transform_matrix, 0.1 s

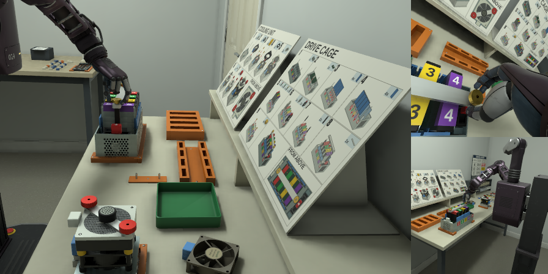R 454 -184 178, -2 0 -100, 92 -40 -1, 33, tips 12 17 104, 20 62 105, 6 62 105, -8 34 50, -18 34 45. Base. Camera 585 -1165 458, 12 92 -37, 99 -11 6
matrix: 0.402 0.915 -0.017 0.454 0.915 -0.402 -0.005 -0.184 -0.011 -0.013 -1.000 0.178; gripper: 0.033; thumb: 0.012 0.017 0.104; index: 0.020 0.062 0.105; middle: 0.006 0.062 0.105; ring: -0.008 0.034 0.050; little: -0.018 0.034 0.045
base: 0.000 0.000 0.000

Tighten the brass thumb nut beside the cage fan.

matrix: -0.083 0.996 -0.010 0.454 0.997 0.083 0.001 -0.185 0.002 -0.010 -1.000 0.178; gripper: 0.035; thumb: 0.013 0.015 0.104; middle: 0.006 0.063 0.105; ring: -0.008 0.034 0.053; little: -0.017 0.032 0.048
